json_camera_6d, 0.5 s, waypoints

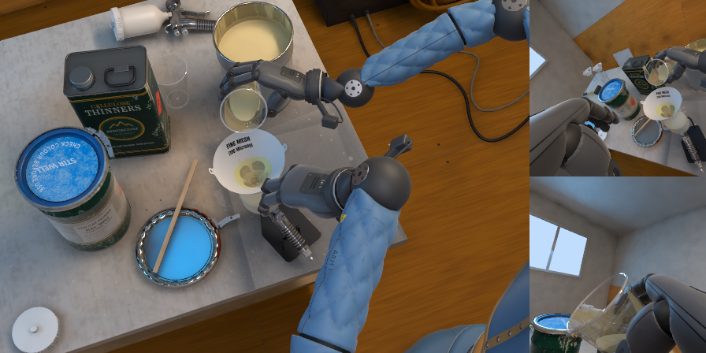R -52 -133 1335, -74 46 49, -64 -68 -34, 50, tips 16 11 123, 26 77 124, 6 76 125, -15 79 121. L 69 46 1076, 7 46 89, 89 38 -26, 96, tips 17 13 122, 29 -106 123, 6 -107 125, -18 -107 121. Camera 1482, -6 -45 -89
{"right": {"position": [-0.052, -0.133, 1.335], "rotation": [-0.175, 0.568, -0.804, -0.645, -0.683, -0.343], "gripper": 0.050, "thumb": [0.016, 0.011, 0.123], "index": [0.026, 0.077, 0.124], "middle": [0.006, 0.076, 0.125], "ring": [-0.015, 0.079, 0.121]}, "left": {"position": [0.069, 0.046, 1.076], "rotation": [0.452, -0.806, 0.381, 0.889, 0.376, -0.260], "gripper": 0.096, "thumb": [0.017, 0.013, 0.122], "index": [0.029, -0.106, 0.123], "middle": [0.006, -0.107, 0.125], "ring": [-0.018, -0.107, 0.121]}}

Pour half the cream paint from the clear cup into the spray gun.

{"right": {"position": [-0.053, -0.134, 1.335], "rotation": [-0.174, 0.571, -0.803, -0.644, -0.682, -0.345], "gripper": 0.035, "thumb": [0.018, 0.029, 0.121], "index": [0.025, 0.066, 0.122], "middle": [0.006, 0.067, 0.122], "ring": [-0.015, 0.076, 0.121]}, "left": {"position": [0.069, 0.046, 1.076], "rotation": [0.453, -0.806, 0.380, 0.889, 0.377, -0.260], "gripper": 0.096, "thumb": [0.017, 0.013, 0.122], "index": [0.029, -0.106, 0.123], "middle": [0.006, -0.107, 0.125], "ring": [-0.018, -0.107, 0.121]}}
